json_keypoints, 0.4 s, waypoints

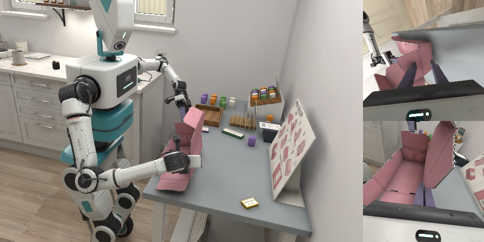R 486 -105 927, 11 86 -49, 97 0 22, 2. L 402 126 953, 36 -71 -60, 17 68 -71, 48. Base. Camera 623 -1055 1554, -19 89 -42, 97 24 7
{"right": {"points": [472.3, -208.8, 986.0, 475.0, -105.3, 924.4, 496.9, -105.3, 929.4]}, "left": {"points": [359.1, 211.3, 1025.3, 408.0, 148.8, 929.1, 396.7, 102.5, 977.3]}, "base": [0.0, 0.0, 0.000]}

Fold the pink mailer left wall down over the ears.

{"right": {"points": [472.7, -208.8, 985.5, 477.2, -105.0, 924.7, 496.7, -105.1, 929.3]}, "left": {"points": [358.7, 160.3, 1026.0, 409.7, 120.2, 919.5, 401.2, 65.0, 957.7]}, "base": [-0.1, -0.1, 0.000]}
